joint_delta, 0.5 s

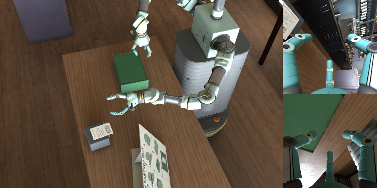R joints 125 9 -120 88 -75 87 40, 479 -18 178, -7 0 -100, -100 4 7, 66, tips 0 -41 146, 35 20 147, -35 20 146. L joints 81 53 -87 85 12 -25 -84, 765 322 196, 97 -20 -14, 17 12 98, 89, tips 0 53 147, 46 -26 146, -45 -27 147. Torso joints 246. Base. Camera 906 1322 1586, -18 -58 -80, -96 29 1

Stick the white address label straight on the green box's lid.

R500500500500500500500501t500500500i500500500m500500500 L470515514519659299413500t500500500i500500500m500500500 B500500500
